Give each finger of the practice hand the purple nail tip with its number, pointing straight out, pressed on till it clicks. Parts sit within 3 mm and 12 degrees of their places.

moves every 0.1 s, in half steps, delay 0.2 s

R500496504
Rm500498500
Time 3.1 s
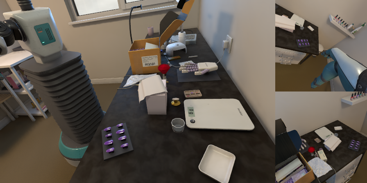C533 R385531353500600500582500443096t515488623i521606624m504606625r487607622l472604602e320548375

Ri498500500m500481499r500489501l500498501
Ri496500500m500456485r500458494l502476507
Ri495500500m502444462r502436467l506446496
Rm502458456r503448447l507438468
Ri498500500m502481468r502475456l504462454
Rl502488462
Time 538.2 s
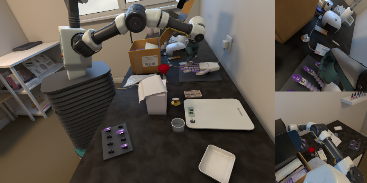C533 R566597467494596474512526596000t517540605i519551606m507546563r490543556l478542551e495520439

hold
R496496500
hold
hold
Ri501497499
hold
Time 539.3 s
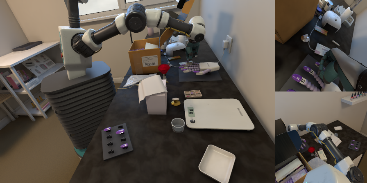C533 R566597467494596474512526596000t517539606i519551607m507545563r490543556l478542551e495520439

R496492500508496499500m500500502l500499502
R496492500516490498500m500500502
R496494498524484497500t501503499i501498499
R496496500528480497500t501505498i501496498m500500499r500500499l500500499
R494496501530480497500t501503499i501498499m500500497r500501497l501501498
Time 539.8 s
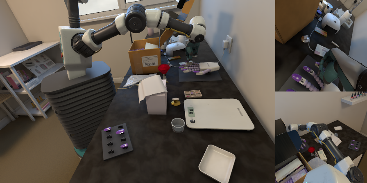C533 R566596467495598479509521597000t517538606i519551607m507544567r490542560l478540554e495521438

R494496501530480497500i500499499m500500498r500500499l501501499
R494496499528480497500m500500501
R494498499526482497500r500499502l500500501
R496498500516488498500
Rm500500501l500499501
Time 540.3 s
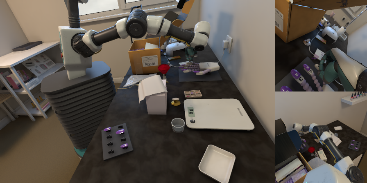C533 R566596468499600505490494599000t518539606i520551607m507544566r490542559l479541553e496528435

hold
R494494503t500501499
hold
hold
Ri500499500
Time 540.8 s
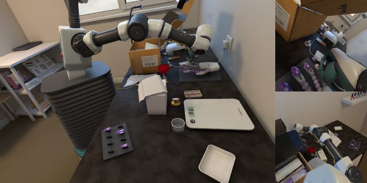C533 R566596468499599510487490599000t518539606i520551607m507544568r490541560l478540554e496530435

hold
Rt500502500i500498500
R493496507500506500500i500499499m500500501r500500501l501500501
R486496522500514500500t500499500i499503500m500500502r500500502l501500502
R479496532500522500500t500496500i499508500m499501503l500499504
R477498533500524500500t500494500i499509500m499501504r500500502l500499504
R481500528500524500500m500500502r500500502
R487508526500524500500m500500502
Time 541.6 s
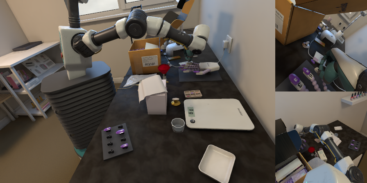C533 R563596472500599510497490599000t517537606i519556607m506545570r490541562l479539557e493522431

R492516523500524500500r500500502
R494524517500524500500m500500502
R493526511500520498500r500500502
R492522505502516498500m500499501r500499501
R494518503502512500500m500499501
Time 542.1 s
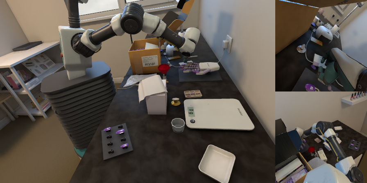C533 R561600477501599510516490598004t517533606i518561607m506545573r490541565l479539559e491519429

R496518502502510500500
R496518502502508498500
R496518500502506498500
R496514500
R498506500500502500500
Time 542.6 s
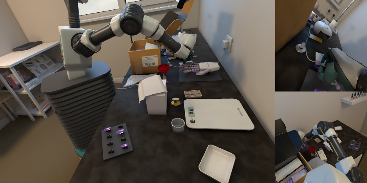C533 R561606478503599511526488596004t517533606i518561607m506544574r490540566l479539559e491520427

hold
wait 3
R496496500
R496500500
R496502500
R496502500
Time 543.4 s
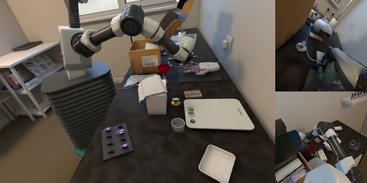C533 R561609478503599512528488595004t517533606i518561607m506544574r490540566l479539559e491521427

R496500500
R498500500
hold
hold
hold
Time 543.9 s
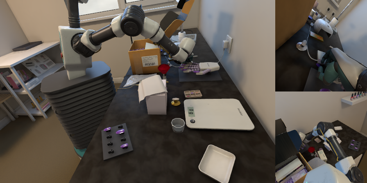C533 R561610478503599512528488595004t517533606i518561607m506544574r490540566l479539559e492521428

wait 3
Rt500505500i500496500
hold
Ri500496500
Ri500496500
Ri500496500
Rt500501500i500496500
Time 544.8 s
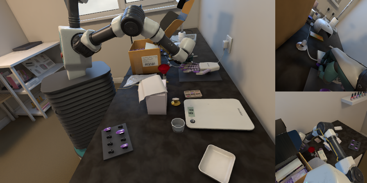C533 R561610478503599512528488595000t517538606i518558607m506543574r490540566l479539559e492521428

Rt500503500i500496500
Rt500504500
Rt500501500i500500501
Rt501501498i501498498m500500499
Rt501503497i501496497m500500497r500500497l500501498
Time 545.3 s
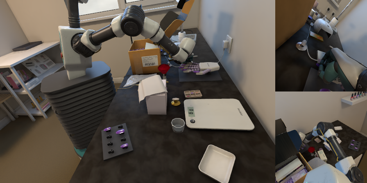C533 R561610478503599512528488595000t517539607i519553608m506543574r490540566l479539559e491521428

Rt501504497l501500497
Rm500500497r500500497l501501497
Rm500500497r500500497l501501498
Rm500500497r500500497l501500498
Rm500500497r500500497l500500498
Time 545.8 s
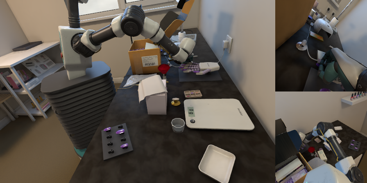C533 R561610478503599512528488595000t517539606i519553607m506543571r490540563l479539557e492521428

R496496498498500500500
R496496496494500501500m500500497r500500497l500500498
R498496496494500501500
Rm500500497r499501498l500501498
hold
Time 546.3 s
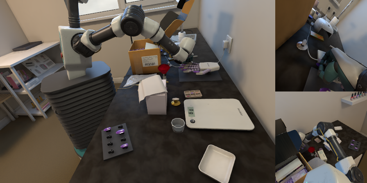C533 R561610478503600509528491595000t517539606i519553607m507544566r491540558l479540553e491521428

R496496500
Rm500501498r500501499l500501499
Rt500503499i500498500m500501499
Rt500501500i500499500m500500501r500499500l500499500
Rt500498500i500502500r500499501l500499501
hold
Ri500503500
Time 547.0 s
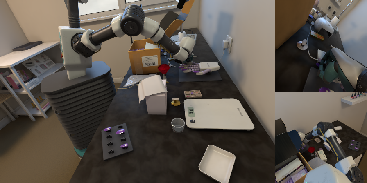C533 R561610478503600509528491596000t517539607i519553607m507544564r490540557l478541552e491521428

Rm500500502r500500502l501500501
hold
R496498500
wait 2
R498498500t500505500i500497501m500500508r500500507l500499506
hold
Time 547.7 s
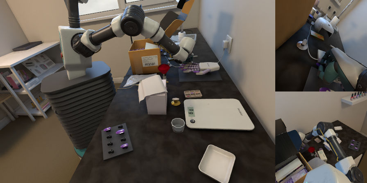C533 R561610478503600509528491595000t517537606i519556607m507544566r490540559l479540553e491521428

Rt500505500i500496501
R496500500t501500499i499500500
Rt501502497i500498498m500500499r500501499l500500499
Rt501504497i501497498m500500497r500500497l501500497
hold
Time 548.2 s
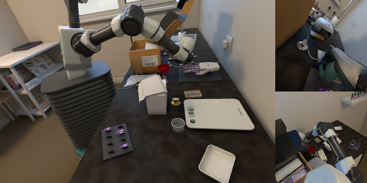C533 R561610478503600509528491595000t518540606i519554607m507544574r490540566l478539559e492521428

Rm500500497r500500497
Rm500500497r500500497l501500498
Rm500500497l500500498
Rm500500497r500500497l500500498
Rm500500497r500500497l500500498
hold
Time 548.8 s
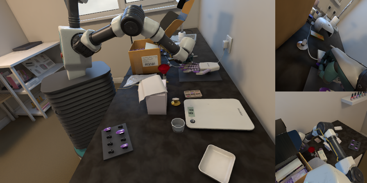C533 R561610478503600509528491595000t518540606i520554607m507544569r490540561l479539555e492521428

Rm500500497r500501498l500501498
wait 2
R496496500m500501498r499501499l500501499
R496494500
R498488500
R498484500r500501499l500501499
